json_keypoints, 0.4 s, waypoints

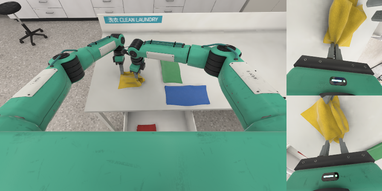R 630 37 883, 5 1 -100, 93 -38 4, 33. L 684 149 841, -43 -4 -90, -90 -2 44, 3. Base. Head 0 60. Camera 124 0 1493, 49 0 -87, 0 -100 0
{"right": {"points": [624.3, 34.9, 1003.1, 605.6, 46.6, 882.1, 654.9, 26.5, 884.3]}, "left": {"points": [735.9, 154.2, 948.8, 673.4, 148.9, 845.8, 694.1, 149.4, 835.8]}, "base": [0.0, 0.0, 0.000], "head": [0.001, 1.049]}

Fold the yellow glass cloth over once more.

{"right": {"points": [594.0, 42.5, 1002.1, 580.1, 59.5, 880.8, 624.2, 24.7, 883.9]}, "left": {"points": [736.2, 154.0, 948.9, 672.5, 148.7, 846.6, 695.7, 149.3, 835.4]}, "base": [-0.4, 0.0, 0.000], "head": [0.001, 1.046]}
